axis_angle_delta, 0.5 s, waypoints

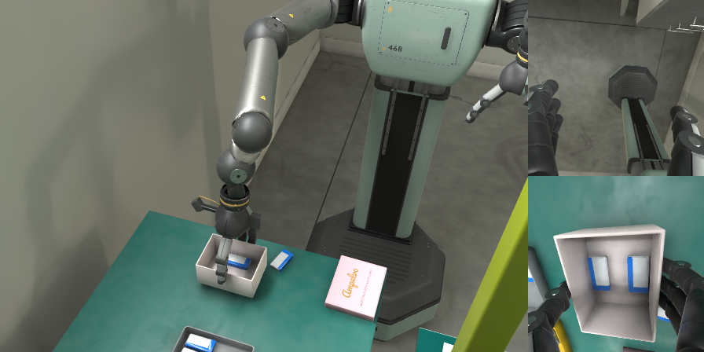R 755 -274 63, 19 0 -98, -98 0 -19, 95, tips 0 -59 145, 23 53 146, 0 53 146, -23 53 146. L 408 220 299, 0 0 -100, 0 -100 0, 126, tips 0 76 145, 23 -74 147, 0 -74 147, -23 -74 147. Camera 1443 33 991, -70 -24 -67, -32 95 0

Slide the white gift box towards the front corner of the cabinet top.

right position: -4.7 -4.7 -0.7; rotation: -0.02 0.30 0.95 0.6; gripper: 8.0; thumb: 0.0 0.7 0.1; index: 0.0 -0.4 0.0; middle: 0.0 -0.4 0.0; ring: 0.0 -0.4 0.0
left position: -0.1 -0.2 0.1; rotation: 0.99 -0.16 0.06 0.1
